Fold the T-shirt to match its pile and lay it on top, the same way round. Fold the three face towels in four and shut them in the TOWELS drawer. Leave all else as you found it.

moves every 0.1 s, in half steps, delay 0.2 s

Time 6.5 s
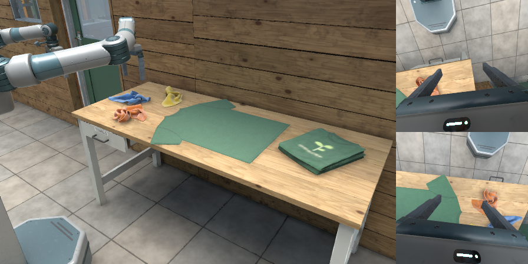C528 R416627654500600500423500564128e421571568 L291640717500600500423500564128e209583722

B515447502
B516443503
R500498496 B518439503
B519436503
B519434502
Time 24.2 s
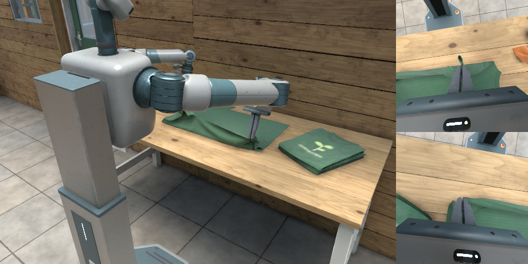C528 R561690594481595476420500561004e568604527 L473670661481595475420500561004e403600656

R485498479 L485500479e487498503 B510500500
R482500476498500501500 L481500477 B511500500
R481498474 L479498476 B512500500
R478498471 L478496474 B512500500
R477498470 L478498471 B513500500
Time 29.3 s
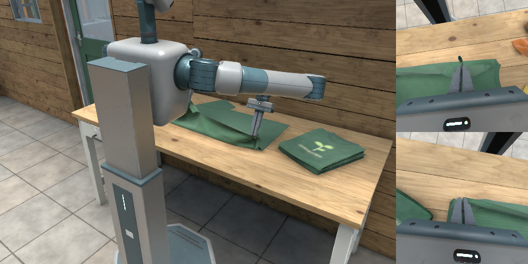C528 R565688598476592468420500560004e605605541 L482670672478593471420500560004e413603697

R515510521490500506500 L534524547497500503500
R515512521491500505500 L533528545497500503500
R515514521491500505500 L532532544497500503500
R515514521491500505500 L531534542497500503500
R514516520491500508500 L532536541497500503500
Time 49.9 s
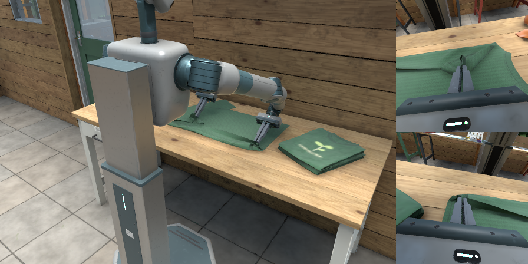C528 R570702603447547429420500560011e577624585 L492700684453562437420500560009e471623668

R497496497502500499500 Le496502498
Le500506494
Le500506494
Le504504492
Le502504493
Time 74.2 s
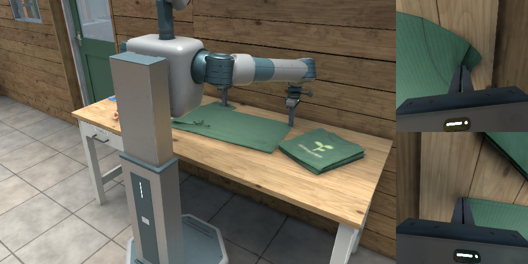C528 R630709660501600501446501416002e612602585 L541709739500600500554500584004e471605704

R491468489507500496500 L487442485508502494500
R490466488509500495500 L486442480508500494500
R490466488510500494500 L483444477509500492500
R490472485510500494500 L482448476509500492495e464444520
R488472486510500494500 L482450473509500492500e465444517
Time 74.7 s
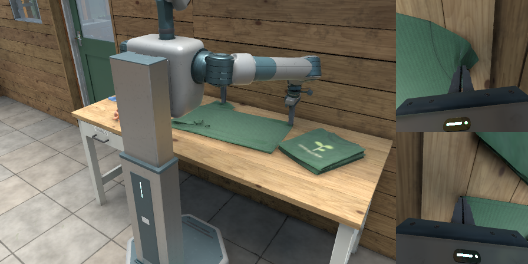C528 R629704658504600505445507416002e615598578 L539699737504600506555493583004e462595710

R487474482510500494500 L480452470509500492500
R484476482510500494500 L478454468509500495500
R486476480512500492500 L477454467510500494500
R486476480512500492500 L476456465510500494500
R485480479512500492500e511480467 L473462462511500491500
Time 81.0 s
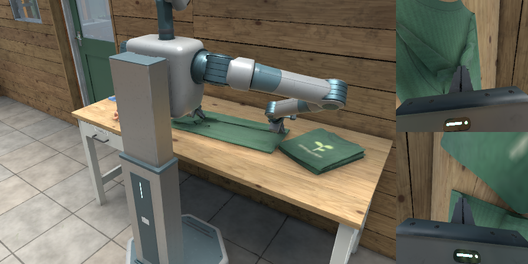C528 R609701627538573557460568439002e620608525 L503700681537573557540432561002e441618711

R482516473502500499500 L490512488
R482518476 L491512489502500499500e491526492
R487514482 L494508492502500499500
R492508491502500499500
hold
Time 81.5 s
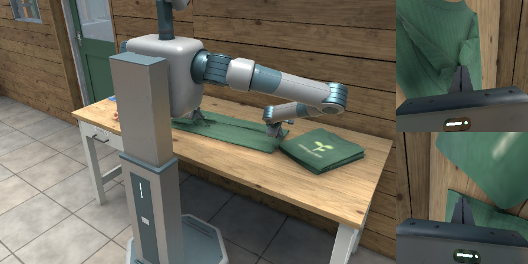C528 R606704622538572558461569439002e619611522 L501702679537572558540431561002e440623710

hold
hold
hold
R495498497 L492500494
R493498495 L490502488
L490502488
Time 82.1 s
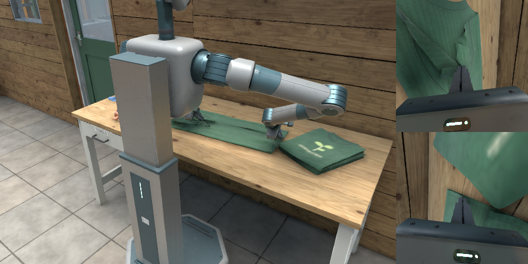C528 R605705621538572558461570440002e619612522 L501702678538572558539431560002e440623709

hold
hold
hold
hold
R499496498500500500510 L496498498500500500510
L496498498500500500511
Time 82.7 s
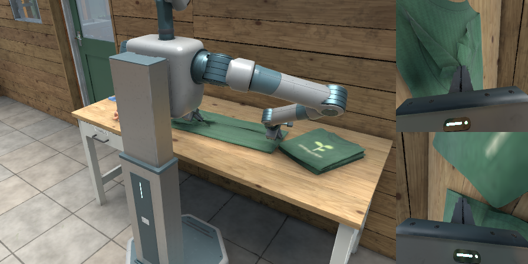C528 R605705621538572558461570440002e619612521 L500703677538572558539431560002e440625709

hold
R496496498500500500506 L497498500500500500507
R497494500
hold
L499498498
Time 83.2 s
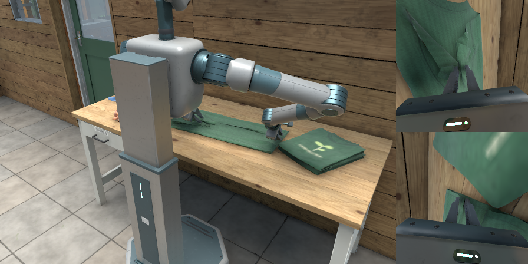C528 R605704621538572558461569440018e619612521 L500703677538572558539431560020e440625709

hold
hold
hold
R489482483495500504503 L492482491488500508503
R478466468489500509507 L487464485475500514506
R472452464483506514500 L486450486465494517500
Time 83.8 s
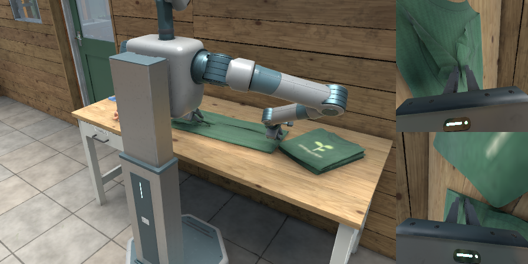C528 R605704621538572558461569440019e619611521 L500702677537572558540431560020e440624709

R468444469481512521503 L486444493462488517503e469410534
R463438481478518527500 L491442511459480514500
R461434491476522531504e515444537 L494438524459476514503
R452430499475524532500 L495436541459472511500
R444426505475526532503 L496434551461472510503
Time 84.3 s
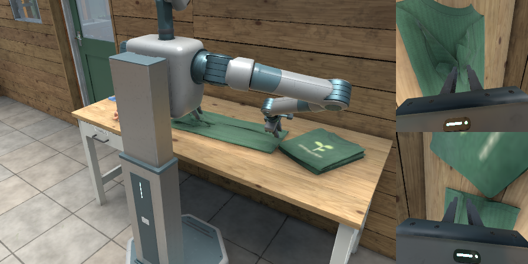C528 R600695615532582547449557436032e621602520 L498693676526587542541451577032e433608715

R438428508475526532500 L494436558461470510500
R437434509476528531500 L491442560462468508500
R440448509479532528500 L488452560468464506500
R445460510483536523504 L484460561477458504503
R446470514487540519500 L480468566483456501500
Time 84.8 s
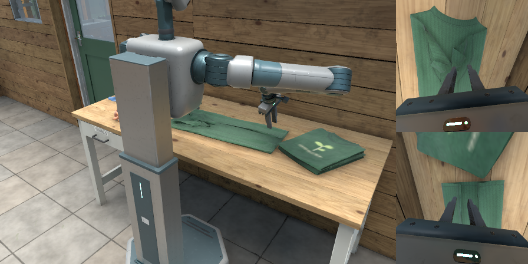C528 R589681616519594528428533440035e623593532 L497681686512597521526476594035e419593718

R445474515487542516500 L476472573486454502500
R442476518487542516500e496490588 L471474580488452502500
R437476519487542516503e494490586 L466474584488452502504
R434478522487542516500e492494586 L465476585488452502500
R433480520487542516500e489496583 L463478586487452503500
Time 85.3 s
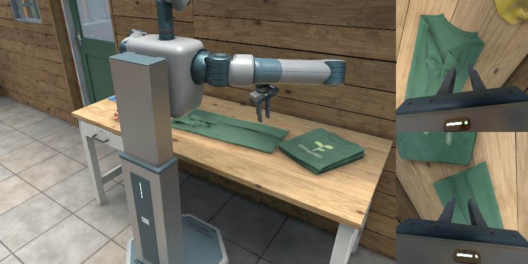C528 R578676619513598515410518460042e623591548 L493675701506599512496488599042e409588718

R434482522487542516500 L465482582487452503500
R436482520487542516503 L467484578487452503503
R437484519489542515500 L470488570488452502500e482492497
R438486516490544513500 L475490563490454501500
R436488515495546510500 L478494558493456501500
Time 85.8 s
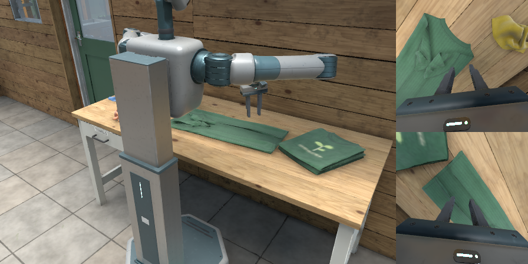C528 R566672624505600504401505487045e621591563 L486672717501600503464497593045e401587716

R435488516497548505500 L480496557497458500500
R435488516500548503500 L480498557500458500500
R435488516500548500500 L480498554500460500500
R435490513500548500500 L482498550500460500500
R438492511500550500500 L484498543501460502500
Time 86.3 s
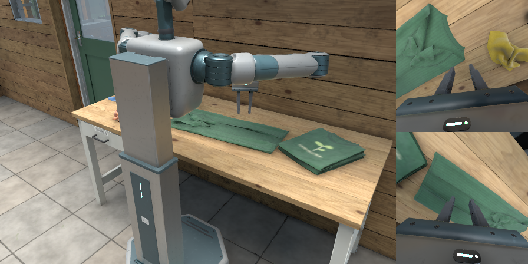C528 R553670627500600500402500519045e617592575 L482671729501600500438501578045e398586716

R438494508501550502500 L487498534501460502500
R444494505501548502500e476508549 L491498526501462502500
R460496502501534502500e483502535 L494498515500472500500
Re490498519 Le505496503
R490498498
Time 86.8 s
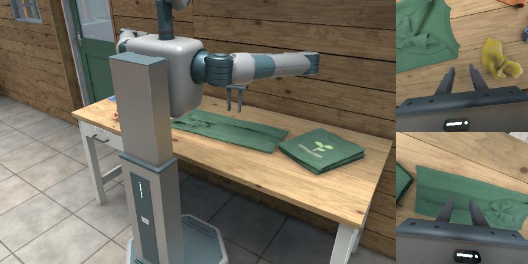C528 R541668630500600500413500550045e612594586 L479671738500600500419500559045e398587716

hold
L500496497
R500500497
hold
hold
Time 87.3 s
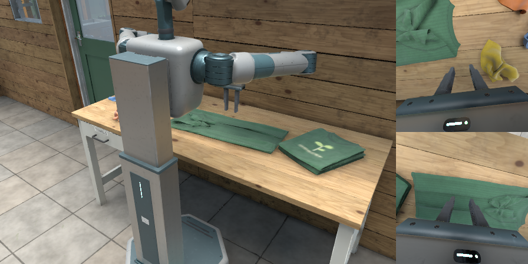C528 R539668630500600500416500554045e612594587 L479671738501600500417501555045e398586716

L502496496
R503500497
hold
hold
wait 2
B499504500
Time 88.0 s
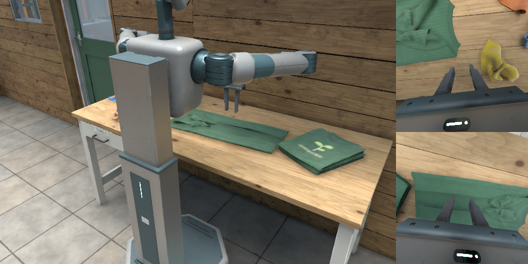C528 R540669630500600500416500554045e612594586 L479671738501600500417501555045e398586716

B494514500
B488528500
B483541500
B480550500
B479552501
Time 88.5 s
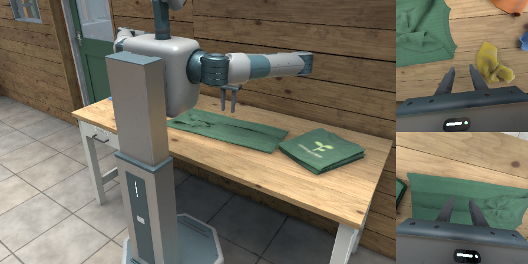C528 R530669632499600500416499554045e601594589 L469671741500600500417500555045e386586719

B481548501
B485539500
B490525500
B496510500
hold
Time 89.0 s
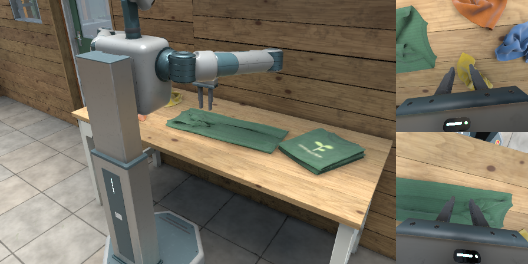C528 R504668640500600500416500554045e578594596 L443671748501600499417501555045e363586725

hold
hold
R492496499
hold
hold
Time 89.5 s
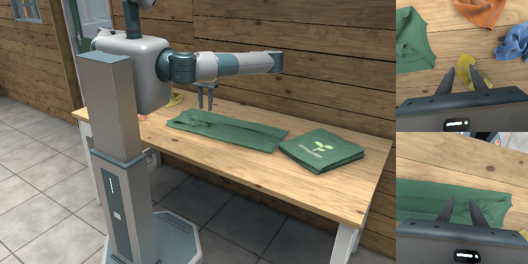C528 R505669640500600500416500554045e577594596 L444671748500600500417501555045e363586725

hold
hold
hold
hold
hold
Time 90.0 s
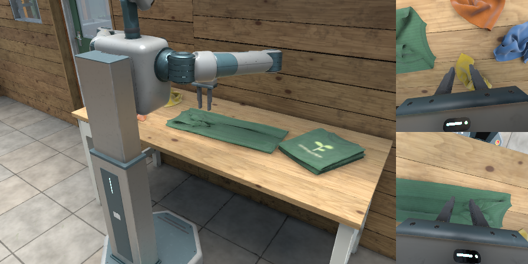C528 R505669639500600500416500554045e577594596 L444671748501600500417501555045e363586725

R473506515 L533506480
R449514533500500500497 L568514463500500500497
R428522548 L596522450
R420524554 L605524445
R416526555 L607526444e604518509
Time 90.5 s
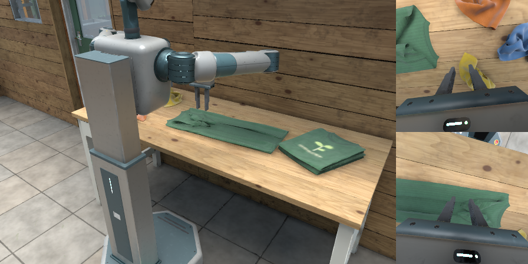C528 R499670644500600500416500554042e573596604 L451673744500600499417501555042e370587727

R413528555502500499497 L606528442502500499496e605516506
R409532556e423530586 L604530443e608518501
R406536559501500502497e419532581 L600536444
R405540562501500502500 L588538452
R406548559 L571544461500498500496
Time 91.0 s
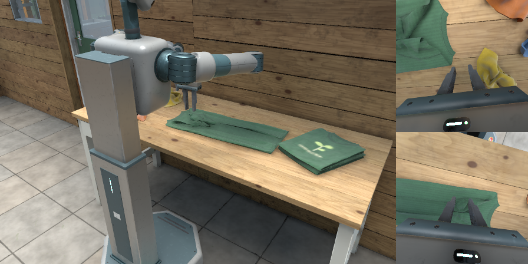C528 R482677655500600500416501554036e558602622 L472679733500600500417500555038e390591728

R407552557 L549548471
R409556556 L531552481
R410562555 L517556486
R416570553503500500496 L511560488
R421578549 L508566491e522534492
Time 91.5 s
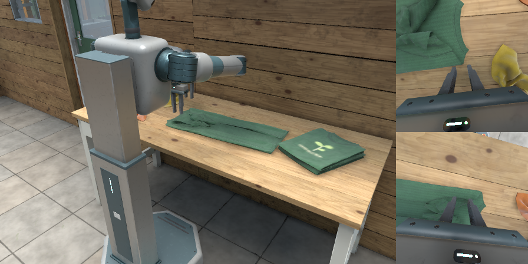C528 R463687667500600499416501554036e540610635 L482689728500600500416500554034e401597726

R431580542 L506568495503500500497e523536491
R452560530 L505550493
L502528496
R491512505
hold
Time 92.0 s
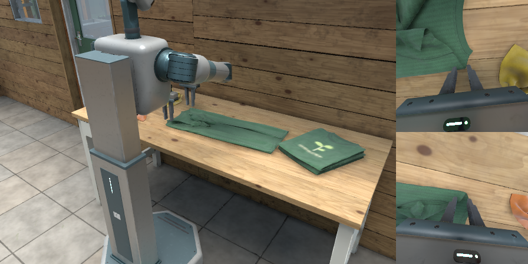C528 R451701676500600499416500554032e526619640 L484701727500600500416500554031e404603725

hold
L500498497
hold
R500498497
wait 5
R500496497
hold
hold
R505506496499502498500 L500506494499500498500
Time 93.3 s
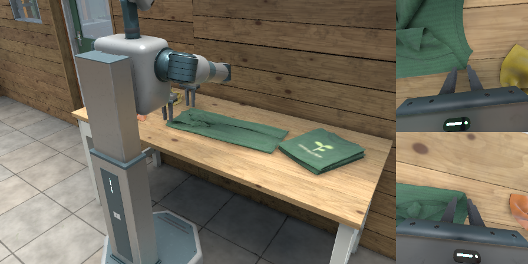C528 R450701676500600500416500554032e526620640 L484701727500600501416500554031e404603725

R508514494497502497500 L504512492497500497500
R510520494496500495500 L504520489496502495500
R512522492498500494500e491504502 L504522489495502494500
R512522492498500494500e491504502 L504522489
R510520494498500494500e493504501 L504520489496500495500
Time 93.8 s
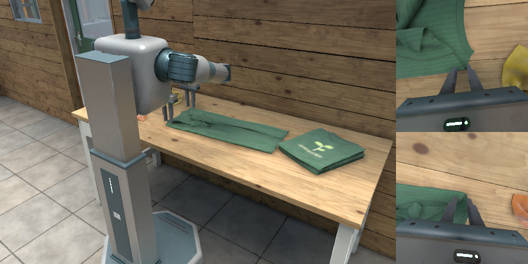C528 R452703675502600499416502555032e525621639 L484704726501600499416502555031e403606724

R509514495e496504501
R505508496 L502506493
hold
hold
L500498497
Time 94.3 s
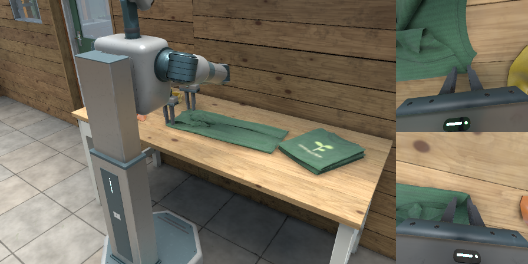C528 R453707675505600497416505555032e524621640 L485707725504600497417505555031e403608724

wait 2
R500500497 L500500497
R500502497 L500502497
R500504497 L500506497
R500506497 L500506497
R500506497 L500506497
R502506496500500500494 L502504496499500498494
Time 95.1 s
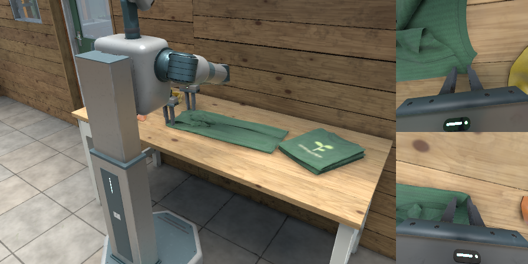C528 R453708675505600497416505555032e524621640 L485708725504600497417505555031e403608724

R505506496
R505504496500500500495 L503504495500500500494
R506504495 L503502495
R506502495500500500494 L505504493501500502494
R508502494 L505504493
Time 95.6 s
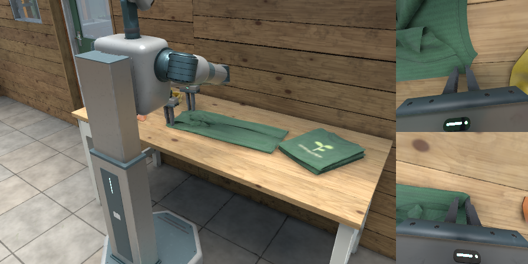C528 R454708674505600497416505555021e524622639 L485708725505600496417506555021e403609724

R508504494500500500495 L505504493500500500494
R508504494 L506504492
R508504494500500500497 L506504492500500500497
R508502494 L506502492
R508504494500500500495 L506504492500500500495
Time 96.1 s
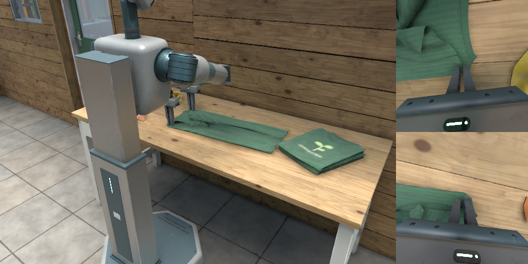C528 R455708674505600497416506555007e526622639 L486708724505600497416506555005e404609724

R509504492 L506504492
L505504490
R508502494
hold
R505504496
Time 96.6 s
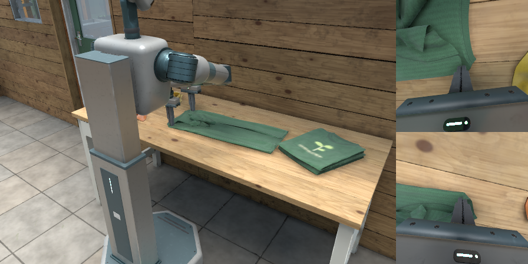C528 R456708673505600497416505554003e527622638 L487708724505600497416506554002e405609723

hold
hold
R503488495503502503500 L500488494501502504500
R505474496505502506500 L500474494504502507500
R506460495506500508500 L505460493506502510500
R506452495506500510500 L505452493508500512500
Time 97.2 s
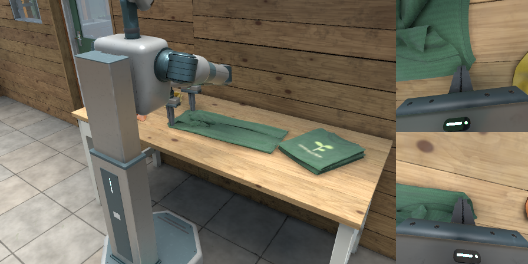C528 R456707673503600498417504555003e528622638 L487707723504600497417505555002e406608723

R508450494508500512500 L506450492509500514500
R509452492509500514500 L506450492509500514500
R511454491509500514500 L511452491509500514500
R511454488509500514500 L514452488509500514500
R514454488508500512500 L517454489509500514500e552470490
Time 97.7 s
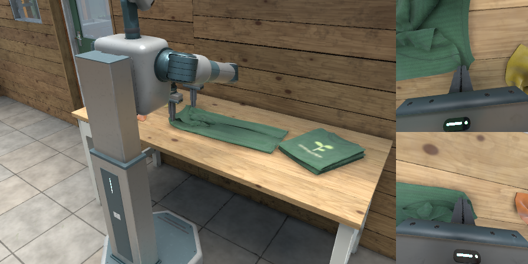C528 R458698672496600503417494555003e537618634 L489698722495600503417495555002e411603723

R514456488508500512500 L515456487508500512500e549470490
R511468491 L511468491506500510500
L505480493
R500492494
hold
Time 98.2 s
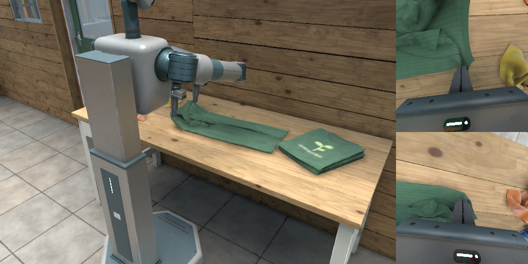C528 R460691670489599508417486555003e544616630 L491691720488599507417486555002e419597722

hold
hold
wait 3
R512480490503500503500 L512480490501500502500
R526462481504500507500e543476474 L526462481504500505500
R538448473505500509500e557472462 L539446472505500506500
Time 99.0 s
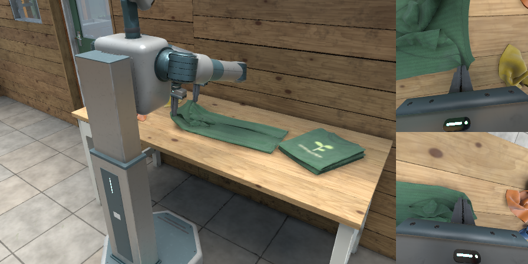C528 R460691670489599508417486555003e545615630 L491691721487599507418485555002e419597722

R544444468505500509500e560470457 L545442467506500508500
R545444467505498509500e561474451 L547444466506500508500
R545446467505498509500e561470448 L548444467506500508500
R545448467505498509500e562474443 L548448467506498508500
R548448467504500507500e562472440 L550448466506498508500
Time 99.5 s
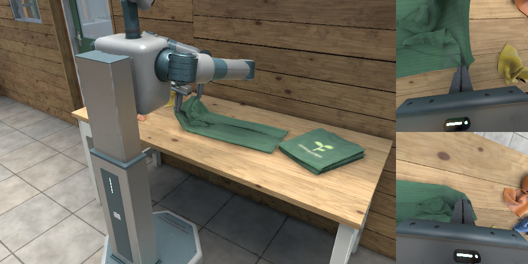C528 R468681665483598511418480554003e556610621 L499681716483598511418480554002e430591718

R550450463505500509500 L550448463506500508500
R550452463506500510500 L550450463508500509500
R551454462506500510500 L550452463508500509500
R551456465506500510500 L553454463509500511500
R553456463506500510500 L553456463508500512500
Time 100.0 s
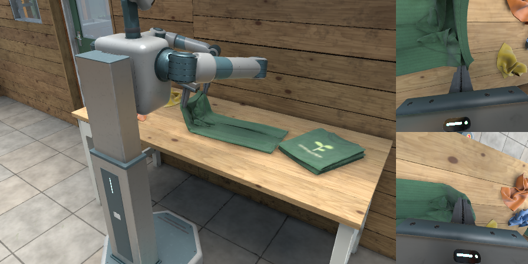C528 R478671659477596515419473553003e569605608 L509671709478596515419473553002e444586711

R553458463506500510500 L551456462508500512500
R554458462506500510500 L551458462506500510500
R554460462506500510500 L554458462508500509500e575482431
R553462460506500510500 L554460462508500509500
R550464463506500510500 L550462463508500509500
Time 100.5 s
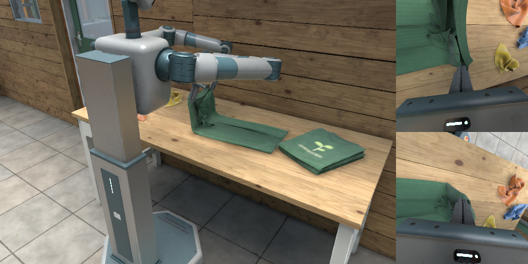C528 R489663652470594519422465551003e579601590 L520663702471594519421465551002e458583700

R536474472e524480430 L536472472
R518484485e515486459
hold
hold
hold
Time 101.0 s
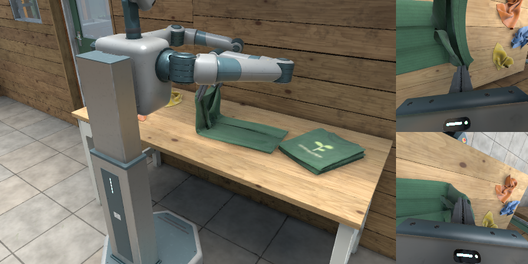C528 R497658646465591522424459550003e584598577 L529657696466591522423459550002e467581691

hold
hold
hold
R494498500
R493498501 L493498501
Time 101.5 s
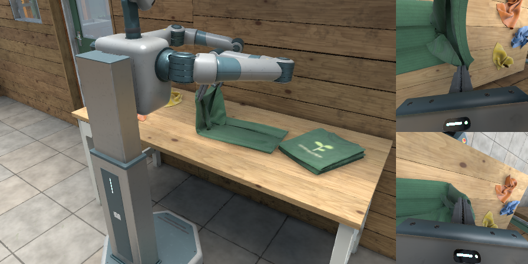C528 R497658646465591522424459550003e584598577 L529657696466591522423459550002e468581691

hold
hold
hold
hold
hold
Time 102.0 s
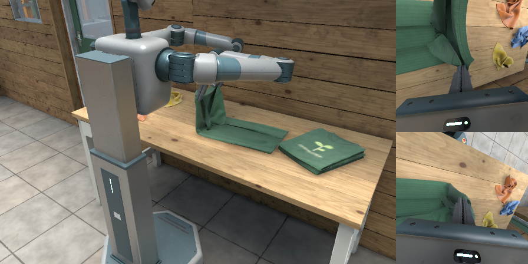C528 R497658646465591522424459550003e584598577 L528657696466591522423459550002e467581691

hold
L497498500
hold
B500499500
B501491500
B502478500
B502465501
B503454501
B504446500
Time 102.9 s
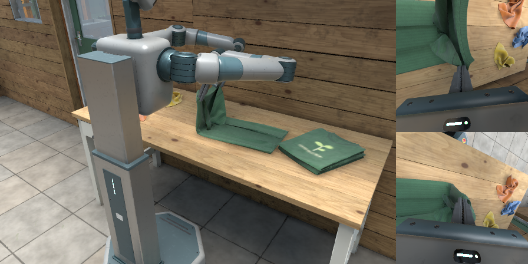C528 R502657643466592521423460550003e591598573 L534657693467592522423460550002e474581687

B504443500
B504446500
B503453501
B502463501
B502476500
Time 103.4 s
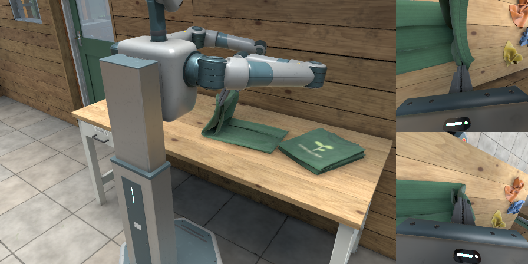C528 R528658626465591522424459550003e615598558 L560657676466591523423459549002e498581671

B501490500
hold
hold
hold
hold
